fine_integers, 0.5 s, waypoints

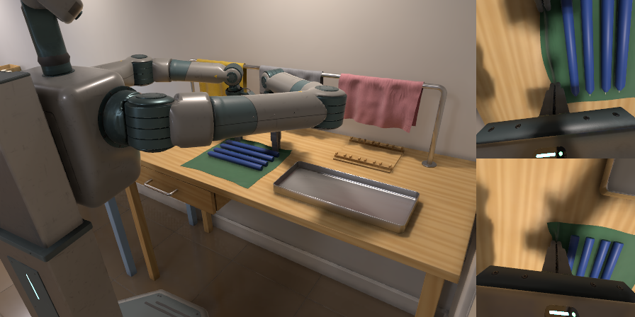R 641 -267 814, 1 0 -100, -99 13 -1, 2. L 668 -92 814, 1 0 -100, -99 14 -1, 2. Base. Camera -428 -751 1419, 75 46 -48, 48 -87 -8
64132,-26724,81377,-20702,23557,-65,214,66751,-9213,81417,-20625,23626,-121,208,0,0,0

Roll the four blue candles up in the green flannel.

62489,-26508,84374,-20066,22835,-1662,357,64769,-8927,84484,-20027,22850,-1712,354,2,-2,0
